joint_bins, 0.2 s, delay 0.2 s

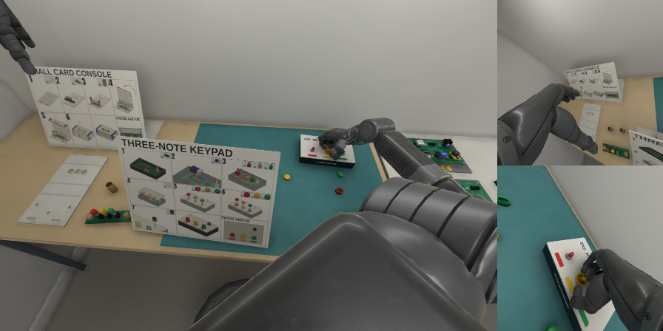R joints -30 51 33 92 65 -52 -15, 309 -595 36, -1 0 -100, 99 -12 -1, 16, tips 17 25 106, 17 68 108, 7 44 72, -10 40 63, -21 40 57. L joints 88 1 -33 65 27 -108 31, 601 58 467, 0 0 -100, -100 0 0, 96, tips 15 12 123, 21 -106 124, 4 -106 125, -13 -107 122, -28 -104 102. Torso joints 361. Base. Head -35 52. Camera 54 -46 643, 50 -35 -79, -57 -82 0

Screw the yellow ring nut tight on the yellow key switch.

135 131 125 117 145 119 99 41 128 128 128 128 128 128 128 128 128 128 128 129 128 128 128 128 128 128 128 128 128 128 255 128 128 128 128 128 128 128 128 128 128 128 128 128 128 128 128 128 128 128 128 128
